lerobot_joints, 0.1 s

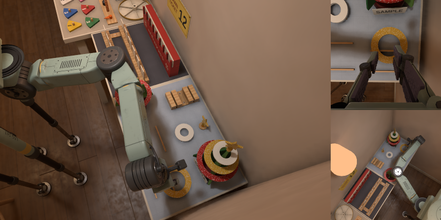R joints 14 105 87 83 95 98 -97, 620 -472 115, 33 2 -94, 3 -100 -1, 31. Torso joints 575. Base. Camera 533 -574 859, 19 41 -89, 94 -34 4
{"j1.pos": 14.1, "j2.pos": 104.9, "j3.pos": 86.8, "j4.pos": 82.8, "j5.pos": 94.7, "j6.pos": 98.5, "j7.pos": -97.3, "grip.pos": 26, "t1.pos": 574.9, "forward.pos": 0.0, "left.pos": 0.0, "turn_left.pos": 0.0}

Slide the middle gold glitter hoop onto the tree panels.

{"j1.pos": 22.5, "j2.pos": 102.8, "j3.pos": 89.8, "j4.pos": 69.6, "j5.pos": 96.0, "j6.pos": 97.6, "j7.pos": -98.4, "grip.pos": 26, "t1.pos": 574.9, "forward.pos": 0.0, "left.pos": -0.1, "turn_left.pos": 0.0}
